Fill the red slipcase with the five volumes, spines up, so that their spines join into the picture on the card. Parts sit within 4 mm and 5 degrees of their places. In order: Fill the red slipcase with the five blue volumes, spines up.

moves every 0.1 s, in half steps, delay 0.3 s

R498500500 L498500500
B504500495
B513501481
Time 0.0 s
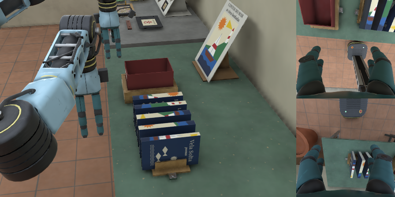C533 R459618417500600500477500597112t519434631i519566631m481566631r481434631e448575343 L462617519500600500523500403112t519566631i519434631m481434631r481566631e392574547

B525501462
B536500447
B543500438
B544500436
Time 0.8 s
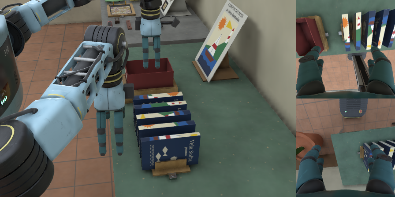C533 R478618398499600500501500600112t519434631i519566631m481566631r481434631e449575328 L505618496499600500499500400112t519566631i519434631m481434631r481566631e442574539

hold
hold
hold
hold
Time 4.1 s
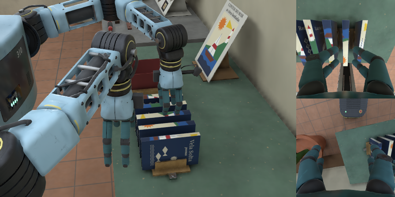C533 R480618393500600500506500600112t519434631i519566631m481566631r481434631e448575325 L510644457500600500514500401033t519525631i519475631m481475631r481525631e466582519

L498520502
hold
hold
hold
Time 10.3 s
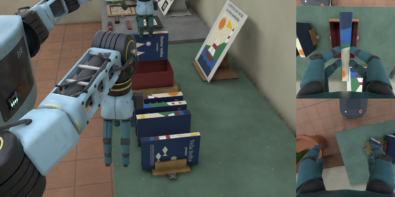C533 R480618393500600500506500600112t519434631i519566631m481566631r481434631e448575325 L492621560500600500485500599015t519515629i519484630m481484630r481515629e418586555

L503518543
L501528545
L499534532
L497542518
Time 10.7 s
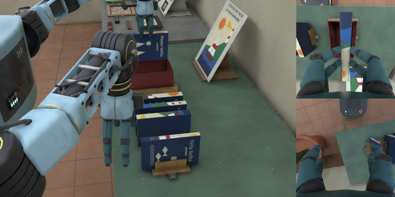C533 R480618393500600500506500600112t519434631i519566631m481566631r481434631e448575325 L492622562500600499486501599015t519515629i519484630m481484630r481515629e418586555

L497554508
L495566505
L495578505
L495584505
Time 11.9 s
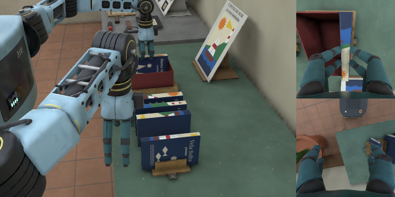C533 R480618393500600500506500600112t519434631i519566631m481566631r481434631e448575325 L492652570501600499485501599015t519515629i519484630m481484630r481515629e417589555

L498500498t500488495i500522489m500522489r500479490
Lt500499500i500499500m500499500r500499500
Lt500502500i500498500m500498500r500502500
Lt500504500i500496500m500496500r500504500
Lt500508500i500493500m500493500r500509500
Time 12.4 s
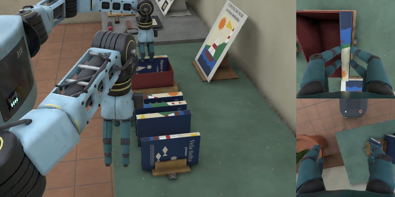C533 R480618393500600500506500600112t519434631i519566631m481566631r481434631e448575325 L492653570501600499485501599016t519516629i519484630m481484630r481516630e417589555

L496498499t500509501i500492501m500492501r500509501
hold
Lt500504501i500496501m500496501r500504501
L499480492
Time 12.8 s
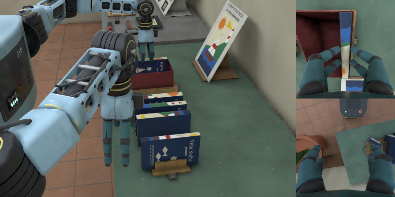C533 R480618393500600500506500600112t519434631i519566631m481566631r481434631e448575325 L492653570501600499485501599027t519522630i519478630m481478630r481521630e417589555

L502444478
L504432452i500499500m500499500r500501500
L507450420
L512478392
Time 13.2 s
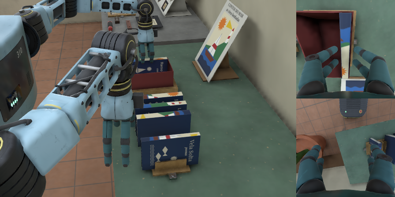C533 R480618393500600500506500600112t519434631i519566631m481566631r481434631e448575325 L493651569501600499486501599037t519527631i519473631m481473631r481526631e417589556

L516494379
L517500375
L515500375
L515500375
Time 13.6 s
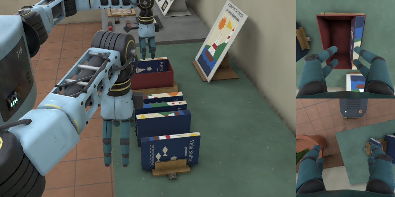C533 R480618393500600500506500600112t519434631i519566631m481566631r481434631e448575325 L494643558501600500485501599038t519527631i519473631m481473631r481527631e417588556

L515500375
L515500375
L515500375e559484475
L515500375500500502500
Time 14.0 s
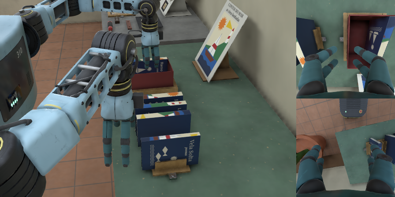C533 R480618393500600500506500600112t519434631i519566631m481566631r481434631e448575325 L498643535501600500485500599038t519527631i519473631m481473631r481527631e424587554

L515500375
L512514391
L508540416
L504562450
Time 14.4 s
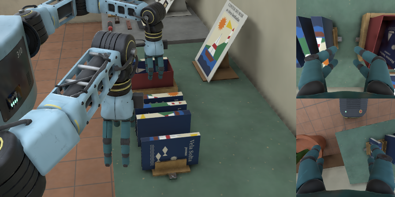C533 R480618393500600500506500600112t519434631i519566631m481566631r481434631e448575325 L501643514500600500485500599038t519527631i519473631m481473631r481527631e435585549

L500572476
L499562492
L498538500
hold
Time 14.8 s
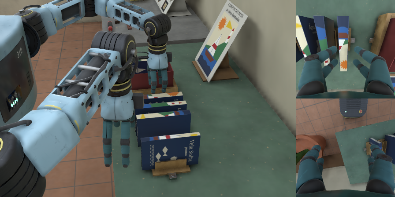C533 R480618393500600500506500600112t519434631i519566631m481566631r481434631e448575325 L503650500499600500485499599038t519527631i519473631m481473631r481527631e443586545

L498504500
hold
hold
hold
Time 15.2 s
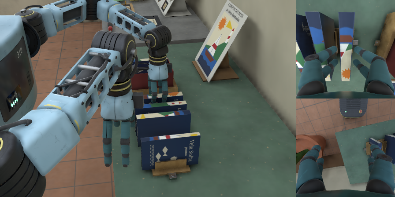C533 R480618393500600500506500600112t519434631i519566631m481566631r481434631e448575325 L503656500500600500485500599038t519527631i519473631m481473631r481527631e443588545

hold
L498500502
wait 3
Lt500495500i500506500m500506500r500494500
Lt500497500i500504499m500505499r500496499
L500502500t500488497i500520494m500520494r500481494
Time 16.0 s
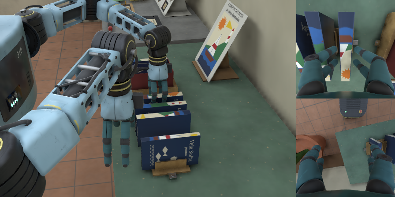C533 R480618393500600500506500600112t519434631i519566631m481566631r481434631e448575325 L503656500500600500485500599038t519527631i519473631m481473631r481527631e443588545

Lt500496500i500505500m500505500r500495500
Lt500497501i500499501m500500501r500501501
Lt500492498i500513496m500513496r500486496
Lt500480492i500531485m500531485r500469485
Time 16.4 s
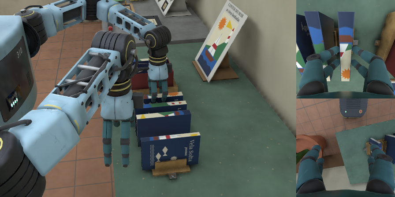C533 R480618393500600500506500600112t519434631i519566631m481566631r481434631e448575325 L503657500500600500485500599025t519521630i519480630m481480630r481521630e443588545

Lt500472485i500542473m500542472r500458473
L498498500m500541473
L498488500t500474486r500460474
L498470500
L498438500
L496408499
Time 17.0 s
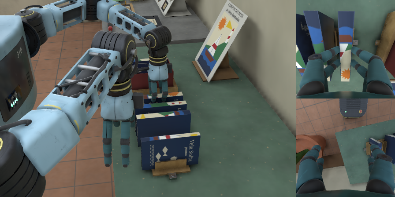C533 R480618393500600500506500600112t519434631i519566631m481566631r481434631e448575325 L503657500500600500485500599021t519519630i519481630m481481630r481519630e443588545

L496388499
L498382502e496464499
L496382512
L493388527
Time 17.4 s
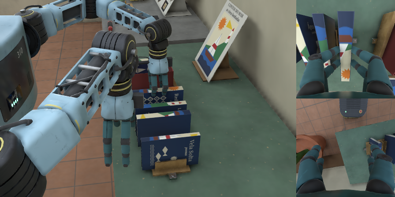C533 R480618393500600500506500600112t519434631i519566631m481566631r481434631e448575325 L503649500500600500485500599021t519518630i519481630m481481630r481519630e442586546

L486408560
L479436590
L477464610
L476484618
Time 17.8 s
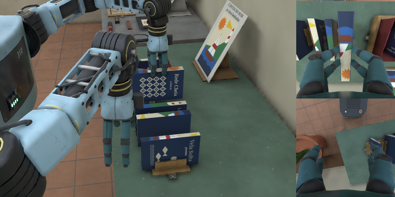C533 R480618393500600500506500600112t519434631i519566631m481566631r481434631e448575325 L503627503500600500485500599021t519518629i519481630m481481630r481519630e439580547

L476494618
L474498617
L474498617
L474498619
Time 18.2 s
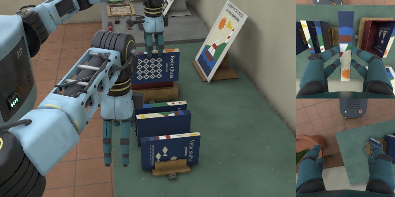C533 R480618393500600500506500600112t519434631i519566631m481566631r481434631e448575325 L499621521500600499485501599021t519518629i519481630m481481630r481519630e429582552

L474498617
L477498614
L480498592
L485498564
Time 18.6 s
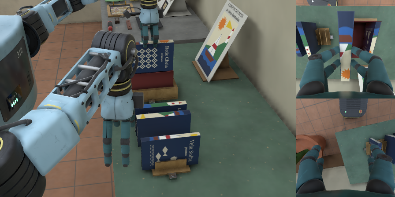C533 R480618393500600500506500600112t519434631i519566631m481566631r481434631e448575325 L496621539500600499485501599021t519518629i519481630m481481630r481519630e423584554

L490496533
L494496513t500475488
hold
hold
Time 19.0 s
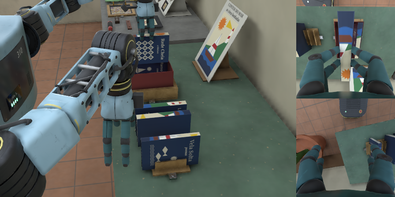C533 R480618393500600500506500600112t519434631i519566631m481566631r481434631e448575325 L492621556500600499485501599021t519518629i519481630m481481630r481519630e418586555

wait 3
L496496497
hold
hold
L499502506
L504508513500500498500
L507518519498500498500
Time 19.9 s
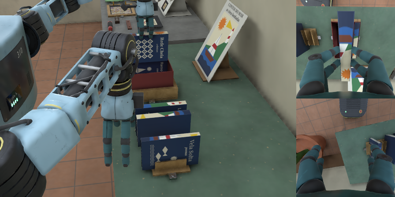C533 R480618393500600500506500600112t519434631i519566631m481566631r481434631e448575325 L492621557500600500485500599021t519518630i519481630m481481630r481519630e418586555

L507526519
L502534514
L498540510
L495554507
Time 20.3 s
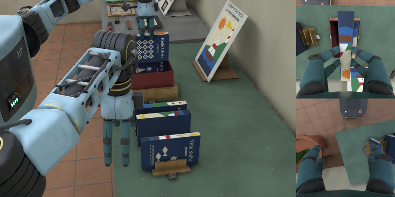C533 R480618393500600500506500600112t519434631i519566631m481566631r481434631e448575325 L493623560501600499485501599021t519518630i519481630m481481630r481519630e419586555

L495566507
L497578508
L497582508
L495574505
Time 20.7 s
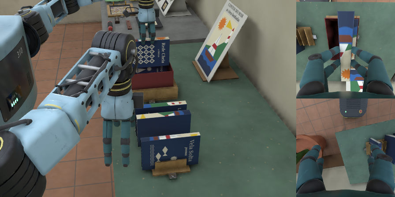C533 R480618393500600500506500600112t519434631i519566631m481566631r481434631e448575325 L494632562501600499485501599021t519518630i519481630m481481630r481519630e417587555

L495560503
L496544501
L496530499
L496516497
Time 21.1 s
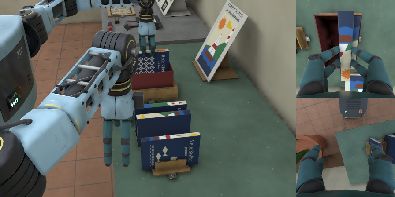C533 R480618393500600500506500600112t519434631i519566631m481566631r481434631e448575325 L494646563500600499485501599021t519518630i519481630m481481630r481519630e417589556

hold
hold
hold
hold
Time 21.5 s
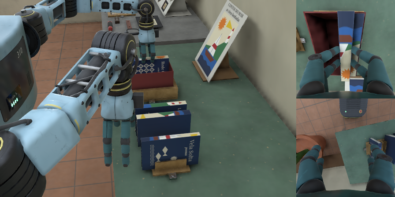C533 R480618393500600500506500600112t519434631i519566631m481566631r481434631e448575325 L493651564501600499485501599021t519518630i519481630m481481630r481519630e417589556

L498500500t500481492i500533482m500533482r500468483
Lt500493498i500512496m500512496r500488496
Lt500501500i500499500m500499500r500501500
Lt500502500i500497500m500497500r500503500
Lr500502500
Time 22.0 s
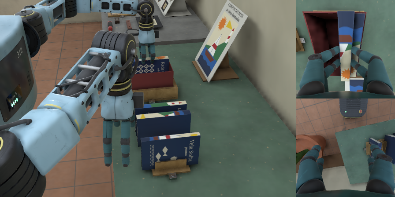C533 R480618393500600500506500600112t519434631i519566631m481566631r481434631e448575325 L493652564501600499485501599021t519519630i519481630m481481630r481519630e417589556

hold
L497494495t500502500i500498500m500498500r500502500
L499468484t500503501r500502501
L502444464i500498501m500498501r500503501
